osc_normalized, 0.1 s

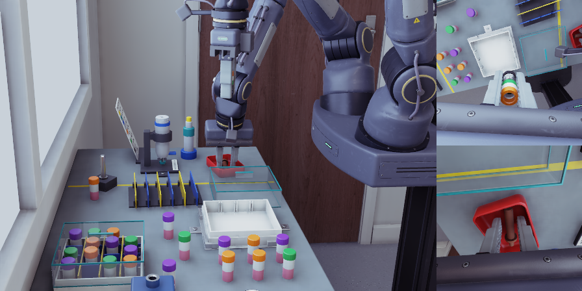R 421 13 20, 0 -26 -96, 100 0 0, 22. L 458 260 271, -1 0 -100, -34 -94 1, 18. Base. Camera 608 1309 528, -12 -94 -33, -99 12 3

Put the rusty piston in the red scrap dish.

[-0.003, 0.002, -0.005, 0.000, 0.000, 0.000, 0.60, 0.000, 0.000, 0.000, 0.000, 0.000, 0.000, 1.00, 0.000, 0.000, 0.000]
